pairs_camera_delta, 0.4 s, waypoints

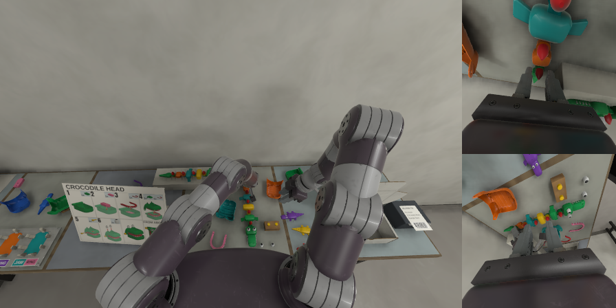R 225 185 780, -38 54 75, -18 75 -63, 29. L 80 155 992, -1 22 98, -100 5 -3, 29. Base. Head -2 49. Camera 892, 0 -65 -76

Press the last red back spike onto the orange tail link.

R: position x=+0 y=+0 z=+0 | L: position x=-5 y=+0 z=-50 rotation rx=-2.4 ry=+5.6 rz=+8.4 | base forward=+0 left=+0 turn_left=+0.0
